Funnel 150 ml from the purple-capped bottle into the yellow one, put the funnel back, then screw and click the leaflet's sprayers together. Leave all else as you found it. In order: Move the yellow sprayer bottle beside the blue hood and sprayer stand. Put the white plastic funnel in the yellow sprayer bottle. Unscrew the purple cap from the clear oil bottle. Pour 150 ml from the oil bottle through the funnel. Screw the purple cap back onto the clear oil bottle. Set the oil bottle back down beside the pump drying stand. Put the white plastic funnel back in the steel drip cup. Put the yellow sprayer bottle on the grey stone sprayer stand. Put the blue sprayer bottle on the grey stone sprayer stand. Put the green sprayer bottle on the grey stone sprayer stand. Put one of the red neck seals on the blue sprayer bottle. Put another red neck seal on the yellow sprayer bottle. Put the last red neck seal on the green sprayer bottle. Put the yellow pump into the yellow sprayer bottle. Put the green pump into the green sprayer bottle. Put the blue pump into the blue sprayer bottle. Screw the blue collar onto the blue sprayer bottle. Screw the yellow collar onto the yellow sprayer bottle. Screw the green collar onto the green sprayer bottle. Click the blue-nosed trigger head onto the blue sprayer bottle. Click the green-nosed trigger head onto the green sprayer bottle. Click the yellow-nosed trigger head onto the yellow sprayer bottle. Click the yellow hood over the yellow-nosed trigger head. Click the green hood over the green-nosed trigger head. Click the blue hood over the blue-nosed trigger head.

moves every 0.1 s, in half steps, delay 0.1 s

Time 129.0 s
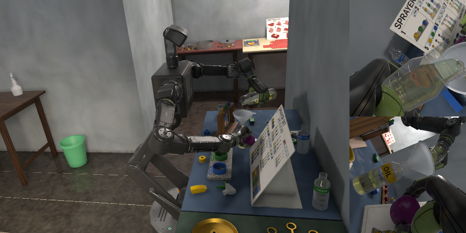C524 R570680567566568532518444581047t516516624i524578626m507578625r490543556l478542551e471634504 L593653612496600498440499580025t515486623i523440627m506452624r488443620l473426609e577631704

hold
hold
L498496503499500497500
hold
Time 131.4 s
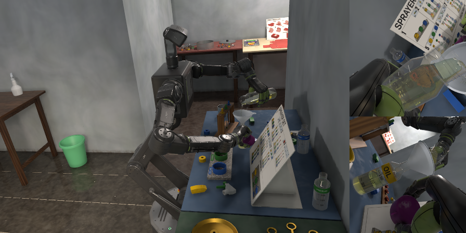C524 R570680567566568532518444581047t516516624i524578626m507578625r490543556l478542551e471634504 L593652612498600498440500580025t515486623i523440627m506452624r488443620l473426609e577631704

L498500503498500503500
L498502503497500505500
L499504502495500507500
L499504502495500507500
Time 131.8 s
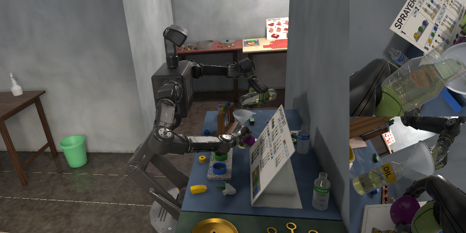C524 R570680567566568532518444581047t515516624i524577626m507578625r490543556l478542551e471634504 L593653612495600496440500580025t515486623i523440627m506452624r488443620l473426609e577632705

L498502503497500505500
L498500503
hold
hold
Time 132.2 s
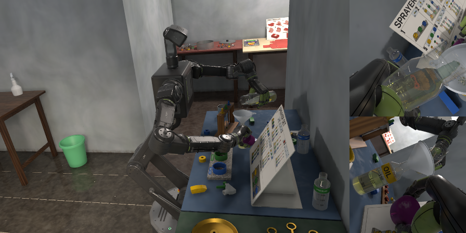C524 R570680567566568532518444581047t515516624i524577626m507578625r490543556l478542551e471634504 L593654612491599494440499580025t515486623i523440627m506452624r488443620l473426609e576634706

hold
hold
hold
hold
